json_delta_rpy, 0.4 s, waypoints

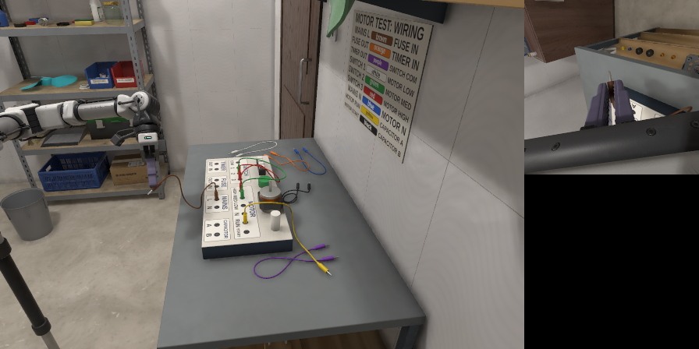R 582 148 174, 8 -66 -74, -19 72 -67, 9. Base. Camera 786 -650 636, 10 86 -50, 99 -12 -1

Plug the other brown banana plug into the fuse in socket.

{"arm": {"position": {"x": 50.7, "y": 59.7, "z": 5.2}, "rotation": {"roll": 7.0, "pitch": -25.0, "yaw": -18.7}, "grip": 0.00}, "base": {"forward": 0.6, "left": -0.2, "turn_left": 0.0}}
